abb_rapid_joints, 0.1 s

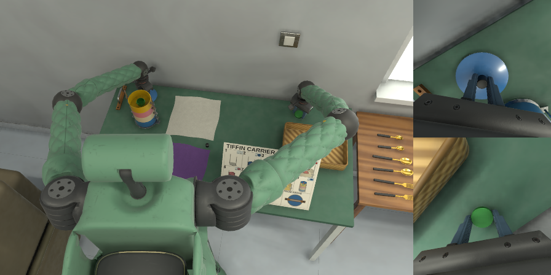R joints 76 53 -117 63 -79 51 -131, 822 -633 14, 1 0 -100, 65 76 1, 46. L joints 73 22 -106 52 90 -62 -17, 962 201 21, 0 0 -100, -77 -64 0, 21. Torso joints 886. Base. Camera -306 -233 1672, 51 5 -86, 2 -100 -5
T_ROB_R: MoveAbsJ [75.9,52.6,-117.2,62.6,-79.1,51.2,-131.3], vmax, fine, tool0;
T_ROB_R: g_MoveTo 45.8;
T_ROB_L: MoveAbsJ [72.5,21.8,-106.2,52.2,90.2,-61.7,-17.3], vmax, fine, tool0;
T_ROB_L: g_MoveTo 20.9;
Set_torso [886.4];
Set_base [0.0,0.0,0.0];

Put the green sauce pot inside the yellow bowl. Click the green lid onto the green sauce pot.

T_ROB_R: g_MoveTo 41.0;
T_ROB_L: MoveAbsJ [72.7,21.9,-106.2,52.4,90.2,-62.0,-17.2], vmax, fine, tool0;
T_ROB_L: g_MoveTo 13.2;
